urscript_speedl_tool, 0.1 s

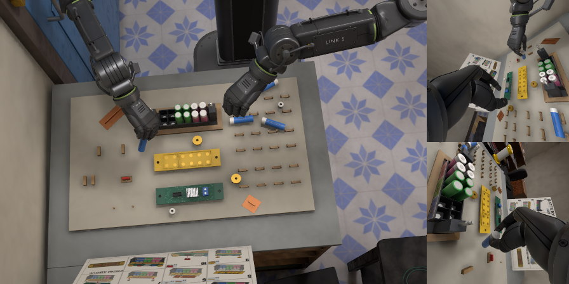R -244 1261 452, -20 93 -31, 83 -1 -56, 5, tips 13 26 104, 13 51 105, 5 37 54, -8 34 49, -18 34 44. L -11 1162 478, -10 98 -20, 79 20 58, 11, tips 13 -23 105, 13 -56 106, 5 -37 62, -8 -34 55, -18 -33 50. Base. Camera 1364, -5 95 32, 100 6 0

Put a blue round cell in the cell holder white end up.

speedl(in_tool([0.071, 0.005, -0.077, 0.09, 0.80, 0.64]), a=5) # right
rq_move(255) # right
set_thumb([0.000, 0.000, 0.000]) # right
set_index([0.000, 0.000, 0.000]) # right
set_middle([0.000, 0.000, 0.000]) # right
set_ring([0.000, 0.000, 0.000]) # right
set_little([-0.002, 0.012, -0.006]) # right
speedl(in_tool([0.000, 0.000, 0.000, 0.00, 0.00, 0.00]), a=5) # left
rq_move(220) # left
set_thumb([0.000, 0.000, 0.000]) # left
set_index([0.000, 0.000, 0.000]) # left
set_middle([0.000, 0.000, 0.000]) # left
set_ring([0.000, 0.000, 0.000]) # left
set_little([0.000, 0.000, 0.000]) # left
set_base([0.000, 0.000, 0.00])
